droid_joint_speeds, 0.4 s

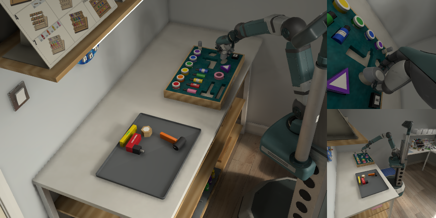R joints 10 18 105 15 -25, 640 -102 106, 9 -27 -96, 98 17 4, 31, tips 15 24 124, 21 68 125, 3 70 125. Torso joints 470. Base. Camera -615 1258 1338, 60 -45 -66, -63 -77 -6

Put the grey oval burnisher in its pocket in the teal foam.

[0.04, 0.11, 0.00, -0.12, -0.01, 0.83, 0.000, 0.000, 0.000, 0.000, 0.000, 0.000, 0.000, 0.000, 0.000, 0.000, 0.000, 0.000, 0.000]
